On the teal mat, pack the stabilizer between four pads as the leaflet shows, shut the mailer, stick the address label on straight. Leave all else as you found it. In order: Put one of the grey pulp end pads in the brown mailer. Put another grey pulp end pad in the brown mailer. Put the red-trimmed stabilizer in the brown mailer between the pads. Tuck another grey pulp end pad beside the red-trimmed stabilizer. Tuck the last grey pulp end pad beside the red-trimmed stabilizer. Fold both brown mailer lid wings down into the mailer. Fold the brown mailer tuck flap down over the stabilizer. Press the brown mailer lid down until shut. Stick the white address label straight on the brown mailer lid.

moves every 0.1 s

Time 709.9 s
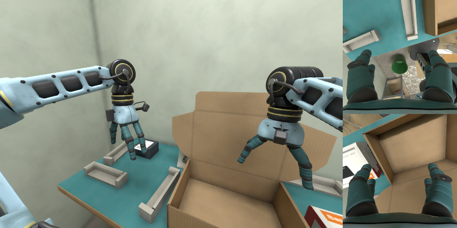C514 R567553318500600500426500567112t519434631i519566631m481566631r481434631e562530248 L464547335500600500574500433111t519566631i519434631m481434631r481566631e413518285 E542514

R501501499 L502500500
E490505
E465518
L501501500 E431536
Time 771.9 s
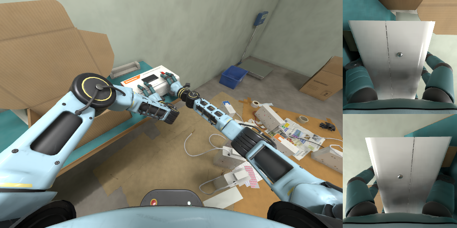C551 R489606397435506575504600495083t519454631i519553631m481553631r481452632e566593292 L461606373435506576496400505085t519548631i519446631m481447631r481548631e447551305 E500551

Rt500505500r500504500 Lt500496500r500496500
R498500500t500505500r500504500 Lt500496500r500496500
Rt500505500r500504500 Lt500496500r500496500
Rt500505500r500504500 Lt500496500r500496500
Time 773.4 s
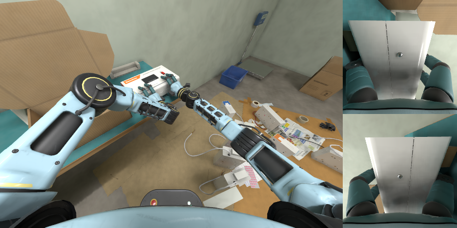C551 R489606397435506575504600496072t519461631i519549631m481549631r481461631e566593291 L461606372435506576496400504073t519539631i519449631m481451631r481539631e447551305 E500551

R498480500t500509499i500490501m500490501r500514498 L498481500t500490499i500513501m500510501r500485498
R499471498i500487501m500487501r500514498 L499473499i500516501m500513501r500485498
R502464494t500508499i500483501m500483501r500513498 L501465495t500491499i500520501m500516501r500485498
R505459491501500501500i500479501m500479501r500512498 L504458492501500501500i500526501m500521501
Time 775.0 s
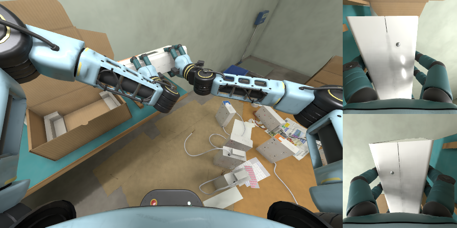C552 R497561376451504587502600497073t519464631i519552631m481554630r481466631e593552294 L465561358451502587499400501074t519526630i519436628m481439629r481527631e432516293 E500551

R503493457504518502500t500520496i500459496m500456496r500528492e493511504 L493491477501519501500t500489497i500550500m500548499r500476492e470485482
R502495473504511502500i500457495m500454495r500529491 Lt500488496i500551499m500549498r500475491e482491489
Rt500521496i500456495m500453495r500531491 Li500553499m500551497r500474490
Rt500522495i500454494m500451494r500532490 Lt500487496i500554499m500552497r500473490
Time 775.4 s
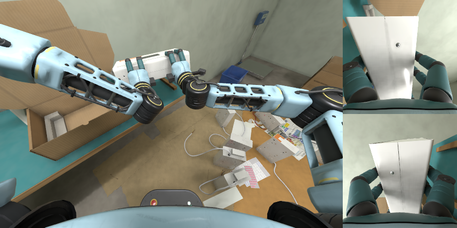C552 R499560366466503594501600497072t519464631i519552631m481555630r481467631e592554296 L464560354466502594498400501073t519526629i519436628m481439629r481527631e424512289 E500551

Rt500523494i500453493m500450493r500533489 Lt500486496i500556498m500553497r500471489
R501496497504500501500t500524494i500452493m500448493r500534489 L500494496t500485495i500557497m500555496r500470488
Rt500525494i500450492m500447492r500535488 Li500558496m500556495r500469487
Ri500449491m500446491r500536487 Lt499484494i500559495m500557494r500468486
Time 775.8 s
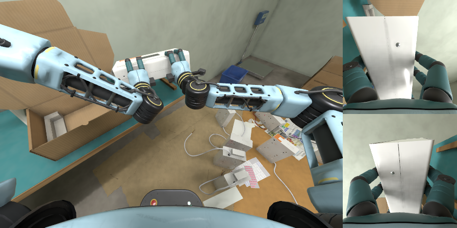C552 R498560366466504594502600497072t519464630i519552631m481555630r481467631e592554296 L464560354466502594498400501073t519526629i519436628m481439629r481527630e424512288 E500551

Rt500526493i500448490m500444490r500537486 Lt499483494i500561495m500559493r500467485
Rt500527493i500447490m500443490r500538486 B499501506
Rt500528492i500445489m500442489r500539485 Lt500481494i500563494m500561492r500465484 B497502517
Ri500444488m500441488r500540484 Lt500481493i500564493m500562491r500464483 B494504530
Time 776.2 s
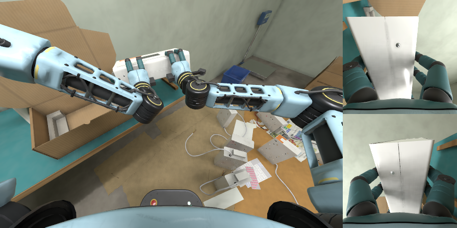C552 R499560366466504594501600497072t519465630i519552631m481554630r481467631e590554296 L464560354466502594498400501073t518525629i519436628m481439629r481527630e423512287 E500551

Rt500529491i500443487m500439487r500541483 Lt500480492i500566492m500564490r500463482 B492505541
Rt500530491i500442486m500438486r500542482 B490506551
Rt500531490i500441485m500437485r500543481 Lt500479492i500568491m500566489r500461481 B488507560
Ri500440485m500438486r500544481 B486508567
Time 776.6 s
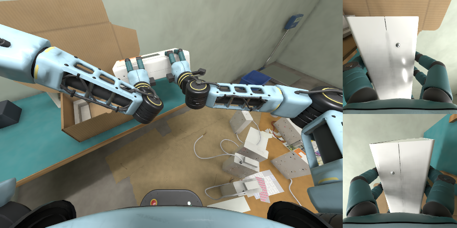C552 R499560366466504594501600497071t519465630i519552631m481554630r481467631e592554295 L464560354466502594498400501072t518525629i519436628m481439629r481527630e424512288 E500551

Rm500439487 B486508572
B485508575
Ri500441486 B485509575
B485509574
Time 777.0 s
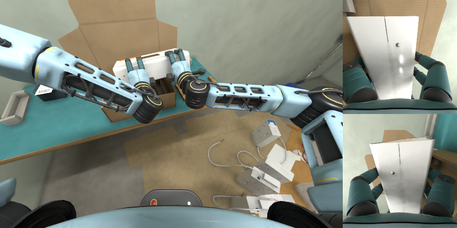C552 R499560367466504594501600497071t519465630i519552631m481555630r481467631e589554298 L464560354466502594498400501072t519525629i519436628m481439629r481527630e422512286 E500551

B486508571
L502494496 B487508566
B488507559
R503497497 B490506550
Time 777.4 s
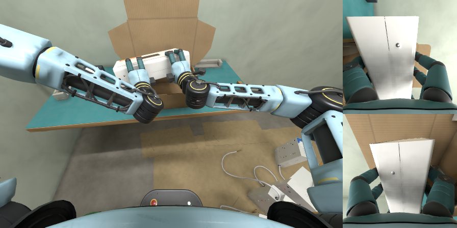C552 R499560367466504594501600497071t519465630i519552631m481555630r481467631e593554296 L464560354466502594498400501072t519525629i519436628m481439629r481527630e425512289 E500551

B492505540
B495503528
B497501516
hold
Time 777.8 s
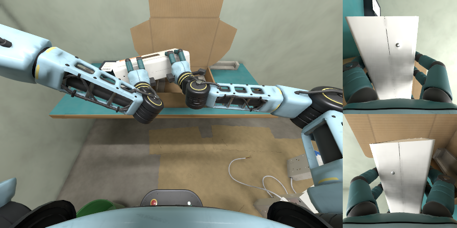C552 R499560366466504594502600497071t519465630i519552631m481555630r481467631e593554295 L464560354466502594498400501072t519525629i519436628m481439629r481527630e425512288 E500551

hold
hold
hold
hold
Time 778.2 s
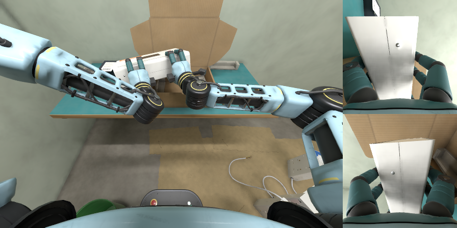C552 R499560366466504594501600497071t519465630i519552631m481555630r481467631e593554295 L464560353466502594498400501072t519525629i519436628m481439629r481526630e425512288 E500551

hold
hold
R520497498498505501500 L519493505498505501500
R538497501496511502500 L535491514496511502500
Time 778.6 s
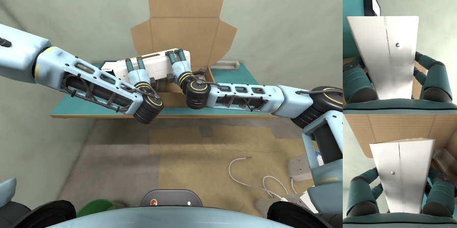C552 R500560366467505594502600495071t519465630i519552631m481555630r481468631e593554295 L465560354467503594498400502072t519525629i519436628m481439629r481526630e425512288 E500551

R552496503496515503500 L549489521495515503500
R555496503497516504500 L552489523496516504500
R551497503497516504500 L550489522496516504500
R547498503497515503500t500530491i500442487r500543481 L546490521496516504500e514502504
